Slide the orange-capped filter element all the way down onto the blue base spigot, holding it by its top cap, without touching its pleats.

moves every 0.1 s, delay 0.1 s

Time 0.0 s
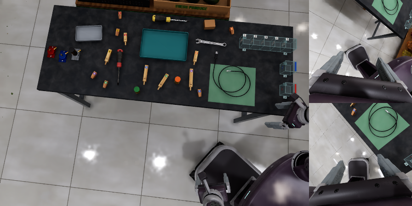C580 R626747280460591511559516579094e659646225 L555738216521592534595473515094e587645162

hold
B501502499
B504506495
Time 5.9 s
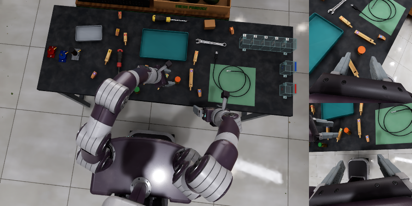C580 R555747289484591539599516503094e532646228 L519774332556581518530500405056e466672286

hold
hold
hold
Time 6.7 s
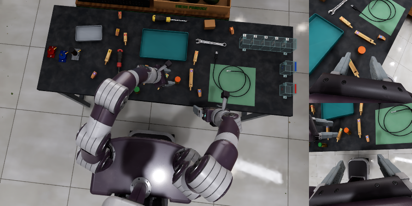C580 R555747289484591539599516503094e532646228 L519774332556581517530500404056e465672286

hold
L504502499500500500496
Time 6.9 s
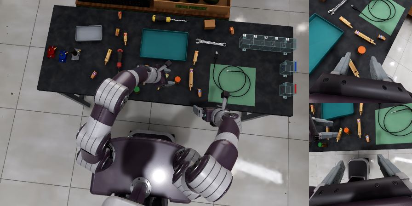C580 R555747289484591539599516503094e532646228 L519774332556581517530500404056e465672286

L509506500500500500493
L514512501
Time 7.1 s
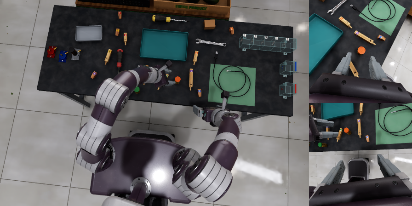C580 R555747289484591539599516503094e532646228 L521775332556581517530500404049e467673287

L518517502501499500500
L517518503
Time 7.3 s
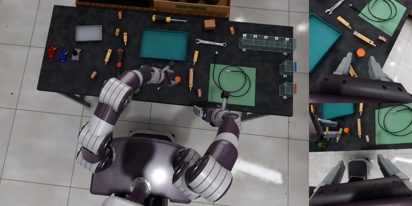C580 R555747289484591539599516503094e532646228 L525779332556581517530500405049e470676288

L512518503501500499495
L508515502
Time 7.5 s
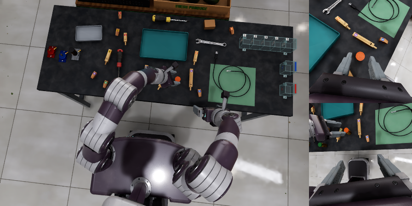C580 R555747289484591539599516503094e532646228 L528783333556581518530500405044e472680289

L505512501
L503508500
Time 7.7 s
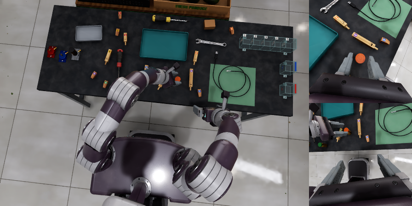C580 R555747289484591539599516503094e532646228 L529786333557580518530500405044e473683290

L502505500
hold
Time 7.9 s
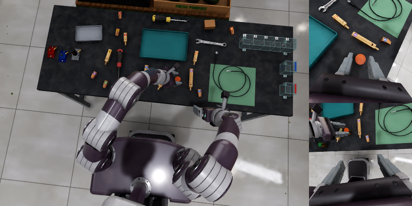C580 R555747289484591539599516503094e532646228 L530788334557580518530500405044e474684291

hold
hold
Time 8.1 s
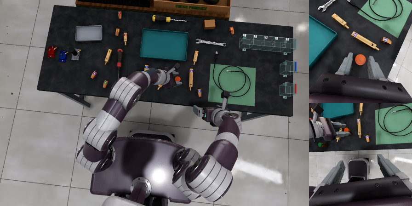C580 R555747289484591539599516503094e532646228 L530788334557580518530500405044e474684291

L500498499500500500495
L500498499500500500478
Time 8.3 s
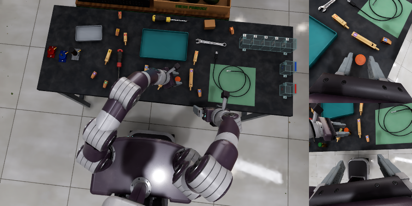C580 R555747289484591539599516503094e532646228 L530788334557580518530500405039e474684291

hold
hold
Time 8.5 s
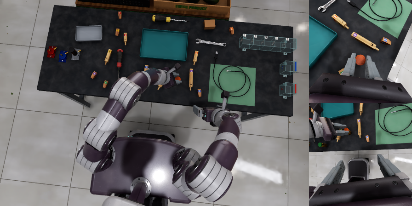C580 R555747289484591539599516503094e532646228 L530787334557580518530500405029e474684291

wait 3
L499493500
L499485500
L498474500500497500500
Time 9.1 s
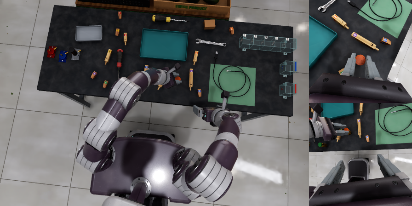C580 R555747289484591539599516503094e532646228 L530786334557580518530500405029e474682290

L495466500500495500500
L483460503500493500500
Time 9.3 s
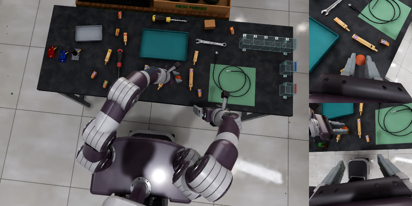C580 R555747289484591539599516503094e532646228 L530780334556580520533500405029e472677287

L468461506500492500500
L456469509500491500500
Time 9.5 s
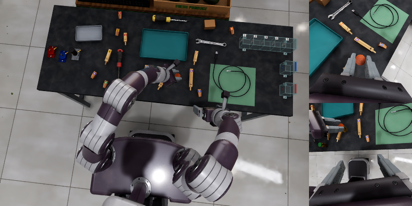C580 R555747289484591539599516503094e532646228 L525771335555580523538501407029e467670284

L448479511500491501500
L444486513500490501500
